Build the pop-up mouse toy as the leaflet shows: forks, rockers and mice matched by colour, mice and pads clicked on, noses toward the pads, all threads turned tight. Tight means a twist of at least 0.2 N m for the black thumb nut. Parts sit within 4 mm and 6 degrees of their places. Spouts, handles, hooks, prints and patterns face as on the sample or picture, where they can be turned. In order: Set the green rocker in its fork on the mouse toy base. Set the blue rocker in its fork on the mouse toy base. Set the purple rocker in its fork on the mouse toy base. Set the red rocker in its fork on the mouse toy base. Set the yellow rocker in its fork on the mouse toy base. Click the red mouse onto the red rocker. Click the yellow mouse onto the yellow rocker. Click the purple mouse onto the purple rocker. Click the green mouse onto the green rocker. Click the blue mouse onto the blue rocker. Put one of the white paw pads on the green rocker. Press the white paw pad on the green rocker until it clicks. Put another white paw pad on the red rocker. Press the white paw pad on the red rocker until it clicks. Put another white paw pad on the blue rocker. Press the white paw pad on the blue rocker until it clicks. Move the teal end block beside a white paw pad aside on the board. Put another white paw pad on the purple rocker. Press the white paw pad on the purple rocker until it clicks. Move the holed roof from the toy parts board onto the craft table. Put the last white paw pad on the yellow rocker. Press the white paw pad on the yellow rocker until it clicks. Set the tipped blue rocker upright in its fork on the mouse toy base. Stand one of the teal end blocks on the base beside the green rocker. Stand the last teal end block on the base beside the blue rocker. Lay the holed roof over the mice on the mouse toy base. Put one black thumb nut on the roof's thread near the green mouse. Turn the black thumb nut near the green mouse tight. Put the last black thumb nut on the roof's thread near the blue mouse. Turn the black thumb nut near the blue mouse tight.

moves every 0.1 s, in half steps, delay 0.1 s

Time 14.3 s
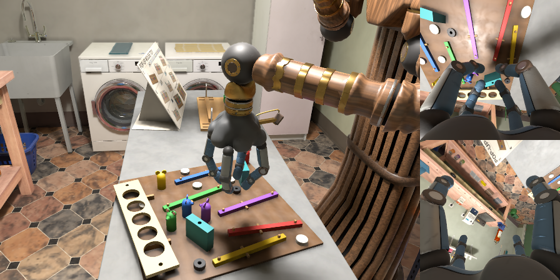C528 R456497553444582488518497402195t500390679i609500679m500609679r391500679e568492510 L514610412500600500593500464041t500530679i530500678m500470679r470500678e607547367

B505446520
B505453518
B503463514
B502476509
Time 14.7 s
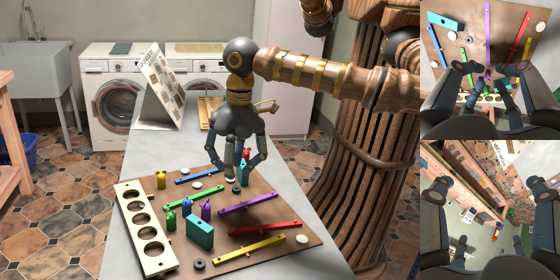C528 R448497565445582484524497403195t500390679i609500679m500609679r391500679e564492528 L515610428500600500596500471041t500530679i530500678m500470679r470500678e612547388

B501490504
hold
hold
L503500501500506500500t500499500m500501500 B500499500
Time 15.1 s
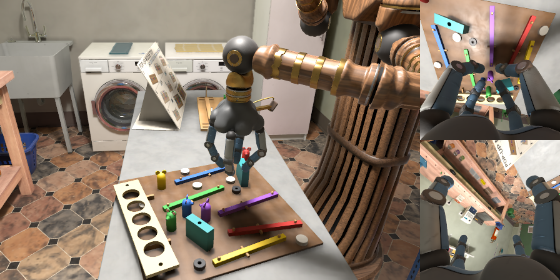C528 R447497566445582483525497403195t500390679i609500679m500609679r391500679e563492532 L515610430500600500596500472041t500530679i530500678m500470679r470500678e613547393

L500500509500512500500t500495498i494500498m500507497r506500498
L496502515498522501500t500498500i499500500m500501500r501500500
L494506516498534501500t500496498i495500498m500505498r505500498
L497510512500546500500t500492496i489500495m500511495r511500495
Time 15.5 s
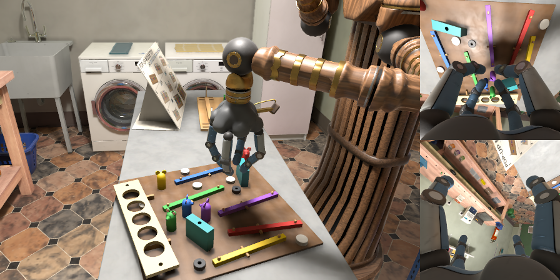C528 R447497567445582483525497403195t500390679i609500679m500609679r391500679e562492533 L514611432500600500591500459034t500527678i527500678m500473678r472500678e612548393

L496514511500558500500t500501501i501500501m500498501r499500501e486504504
L493516514500568500500e483506506
L491518519500576500500e483510506
L491520522500582500500e483510506
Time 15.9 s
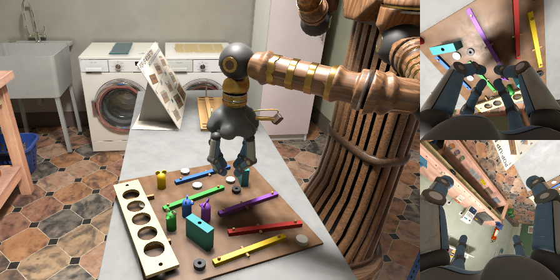C528 R447496566445582483525497403195t500390679i609500679m500609679r391500679e562492533 L513615434500600500563500422034t500527679i526500678m500473678r473500678e610549394

L491520522500584500500e481512507
L491520522500584500500e481510507
L492520521500582500500e481508507
L492520521498582501500e479506508
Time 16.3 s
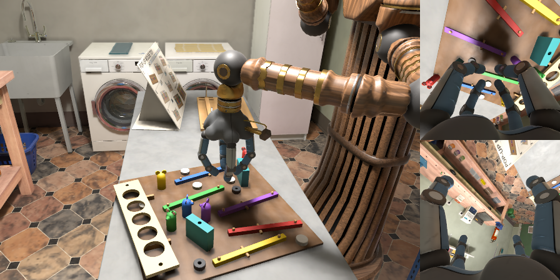C528 R447497567445582483525497403195t500390679i609500679m500609679r391500679e562492533 L510620438501600500503500400037t500528679i528500678m500472678r472500678e606551396

L492518521499584503500e482510509
L492520521501584502500e484512508
L491520519500584500500e479506508
L490520520500584500500e479506508
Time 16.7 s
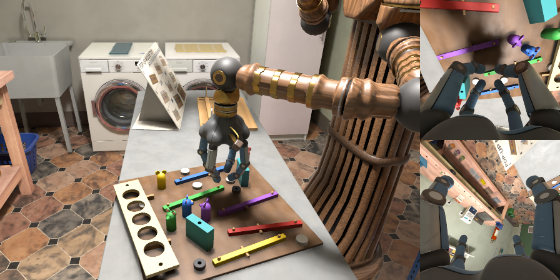C528 R447497567445582483525497403195t500390679i609500679m500609679r391500679e562491532 L508625443500600500442500418037t500528679i528500678m500472678r472500678e603552397

L490518520500582500500e480510509
L491520519500580500500e482510509
L493520519501578502500e482508509
L493516519501572502500e486506507
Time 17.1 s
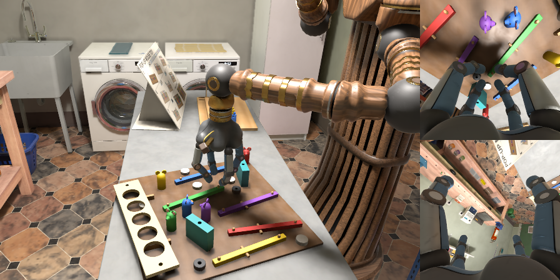C528 R447497567445582483525497403195t500390679i609500679m500609679r391500679e562492533 L506630447501600500405501469037t500528679i528500678m500472678r472500678e598553399

L494512516499562503500e486504507
L495510513498548501500e487506506
L496508511500536500500e491504504
L499504507500524500500
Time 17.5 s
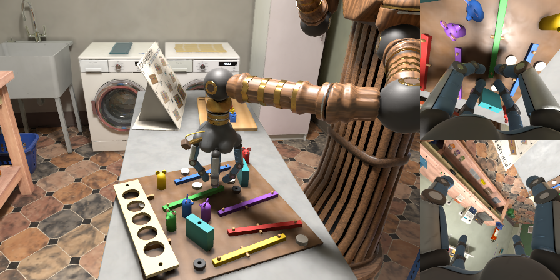C528 R447497567445582483525497403195t500390679i609500679m500609679r391500679e562492533 L504633449500600500401500512037t500528679i528500678m500472678r472500678e596554400

L501500506500514500500
L502498504500508500500
hold
hold
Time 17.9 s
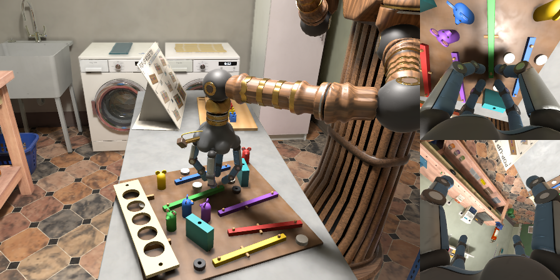C528 R447497567445582483525497403195t500390679i609500679m500609679r391500679e562492533 L504634450500600500403500522037t500528679i528500678m500472678r472500678e595554400

hold
L502498504
L502500504
L501508506
L501518506501498502500
L501534506
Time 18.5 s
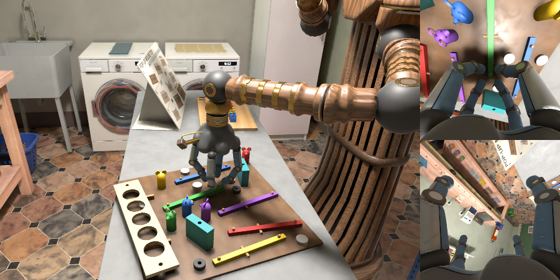C528 R447497567445582483525497403195t500390679i609500679m500609679r391500679e562492533 L504635451500600500402500522037t500528679i528500678m500472678r472500678e595554400

L503544505t500497500i498500501m500502501r502500501
L502536504t500498499i499500499m500501499r501500499
L501524502t500495498i493500497m500507497r507500497
Lt500499500i499500500m500501500r501500500
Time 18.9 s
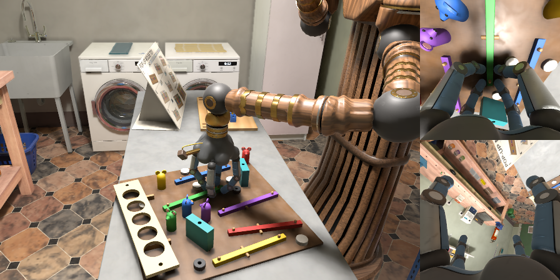C528 R447497567445582483525497403195t500390679i609500679m500609679r391500679e562492533 L504643451500600501402500521034t500526679i527500679m500472679r473500679e595560401

Lt500497500i495500499m500505499r505500499
Lt500494498i492500497m500508497r508500497
L503502501t500491496i487500494m500513494r513500494
hold
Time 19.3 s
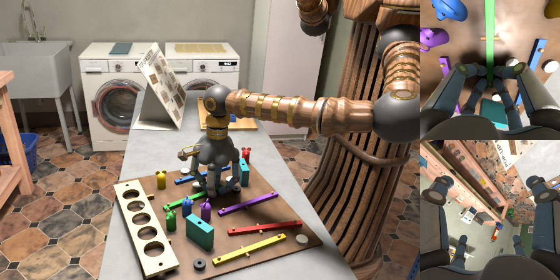C528 R447497567445582483525497403195t500390679i609500679m500609679r391500679e562492533 L504644451499600501402499521024t500522677i522500677m500478677r478500677e595561401

hold
Li492503496m497507497r509498496
Li492504496
Lr509497496
L503496501
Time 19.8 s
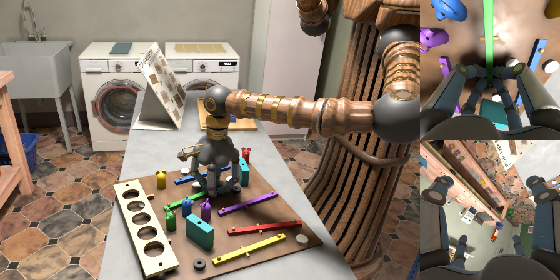C528 R447497567445582483525497403195t500390679i609500679m500609679r391500679e562492533 L504645451499600501402499521021t500521677i520498676m502480676r480501676e595561401

L504476503
L501448506499498498500e491470500
L501418517499494498500t500493497i492505496m496507497e487450500
L501400530500488500500
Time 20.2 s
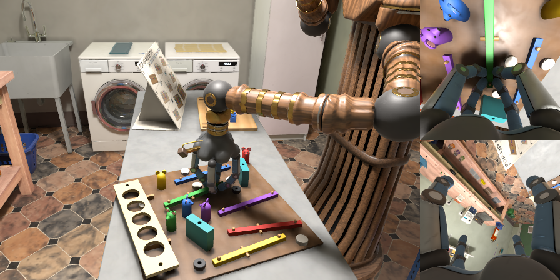C528 R447497566445582483525497403195t500390679i609500679m500609679r391500679e562492533 L504639451500600501402500521021t500521677i520498676m502481676r480501677e595558401

L501414548500480500500
L498442567500474500500i491506495m495507496r509496495
L497470588499466498500e450488526
L498488603499458498500e437498536
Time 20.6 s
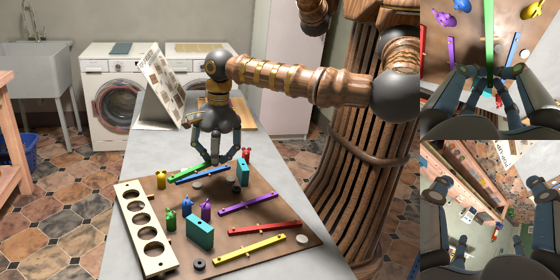C528 R447496567445582483525497403195t500390679i609500679m500609679r391500679e562492533 L504622461499600501400499506021t500521677i520499676m502481676r480501677e590549402

L499496620500452500500e430504544
L500496631500448500500t500493496i492507496e422506554
L499494633500446500500e422508559
L497494634502444499500e418506570
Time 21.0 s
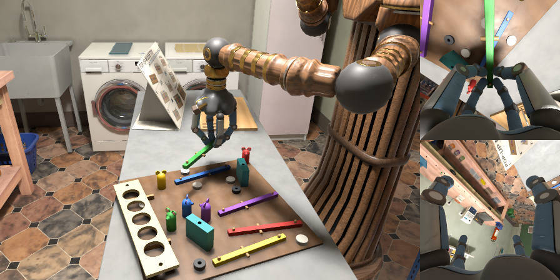C528 R447497567445582483525497403195t500390679i609500679m500609679r391500679e562492533 L503620486500600500404500471021t500521677i520499676m502481676r480501676e575548412

L499496633502444499500m494507497e420508575
L499494633501444502500e422506583
L499494633501444502500e427506585
L499496633500446500500i491508495m493507496r509495495e429506593
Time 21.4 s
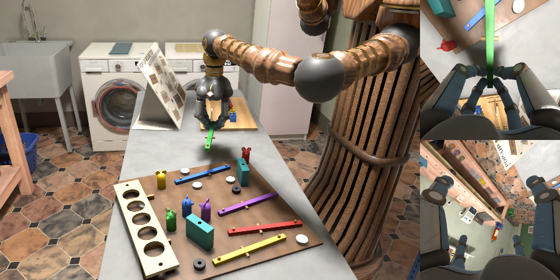C528 R447496567445582483525497403195t500390679i609500679m500609679r391500679e563492532 L502619516500600500425500433021t500521677i520499676m501481676r480501676e558549428

L499494633500446500500e432504600
L499494633501444502500e441504601
L499494633503444501500e446508607
L499494633503446501500e452506613
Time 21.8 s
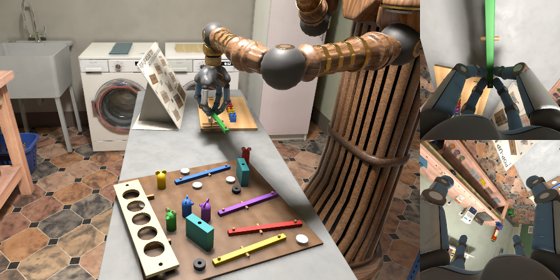C528 R447497567445582483525497403195t500390679i609500679m500609679r391500679e563492532 L502619545500600500460500408021t500521677i520499676m501481676r480501676e543549450

L499496633501446502500e458506617
L499494633501444502500e465500618
L500496632503444501500i492508496m492506497e473502617
L498494631503446501500e480498622
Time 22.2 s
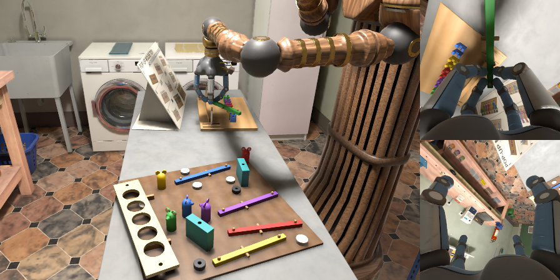C528 R447497567445582483525497403195t500390679i609500679m500609679r391500679e563492532 L501618575500600500501500400021t500521677i520499676m501481676r480501676e533549477

L498494631501446502500e488498625
L500494631501446502500e497502625
L499494624501448502500e505504624
L497496616501450502500e512496616
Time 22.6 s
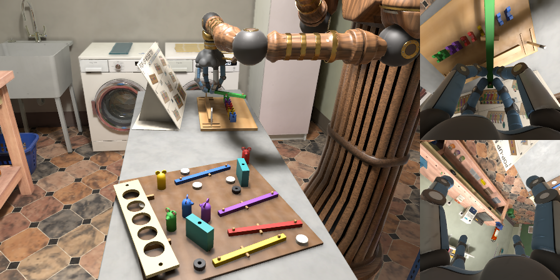C528 R447497567445582483525497403195t500390679i609500679m500609679r391500679e563492533 L500617604501600500542499409021t500521677i520499676m501481676r480501676e530549505

L499498598504458503500
L498496580504466503500
L499508558502474504500t501492496m492506497r509494496
L500522542501480502500
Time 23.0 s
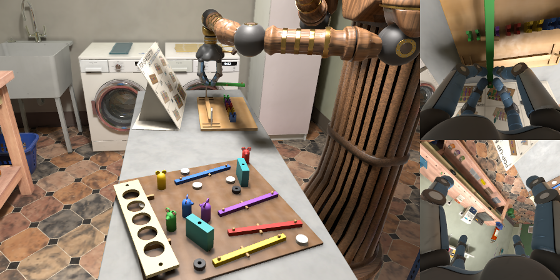C528 R447497568445582483525497403195t500390679i609500679m500609679r391500679e563492533 L500616627501600500569499428021t500521677i520499676m501481676r480501676e534548529

L499534522503488501500
L500538509
L500526500501500502500e502512504
Lr510494495e500496500
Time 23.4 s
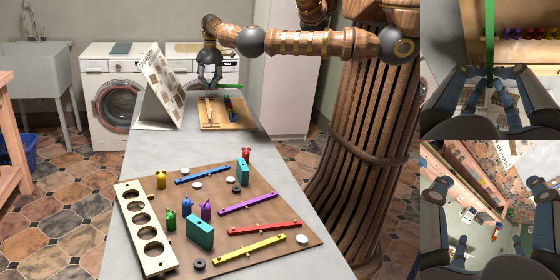C528 R447497568445582483525497403195t500390679i609500679m500609679r391500679e563492532 L499622634501600500576500435021t500521677i520499676m501480676r480501677e536552536

hold
hold
hold
L504498498
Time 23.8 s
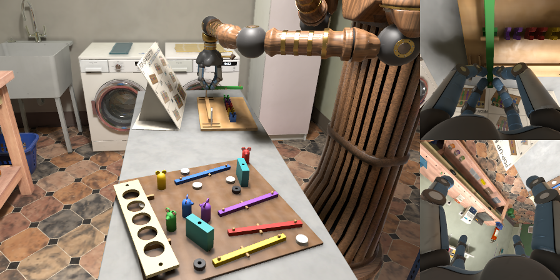C528 R447497567445582483525497403195t500390679i609500679m500609679r391500679e563492533 L499625634500600500576500435021t500521677i520499676m501480676r480501677e536552536

L505498496
L504498494
L504498494
hold
hold
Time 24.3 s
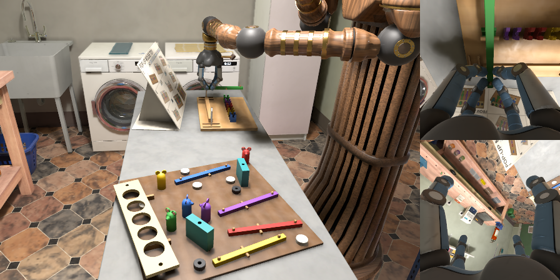C528 R447497567445582483525497403195t500390679i609500679m500609679r391500679e563492533 L499625633500600500576500435021t500521677i520499676m501480676r480501677e536552535

Lt501492495r510493494
L502500499
L504510500
L508520503
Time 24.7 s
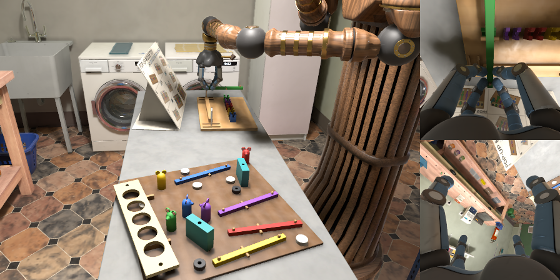C528 R447497567445582483525497403195t500390679i609500679m500609679r391500679e563492533 L499625633500600500576500435021t500521677i520499676m501480676r480501676e536552535

L509524505
L508522503
L507514501
hold
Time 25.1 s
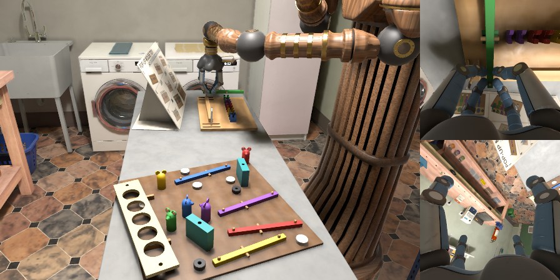C528 R447497567445582483525497403195t500390679i609500679m500609679r391500679e563492533 L501631634500600500576500435021t500521677i520499676m501480676r480501676e536555536

hold
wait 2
L501506497500502500500
L501514497
L501518497
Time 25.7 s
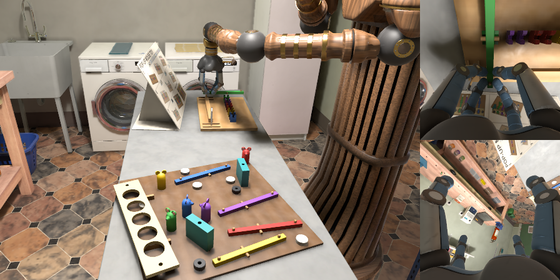C528 R447497567445582483525497403195t500390679i609500679m500609679r391500679e563492533 L501631634500600500576500435021t500521677i520499676m501480676r480501676e536556536

L502518499
L504518498
L504514498
L503506496
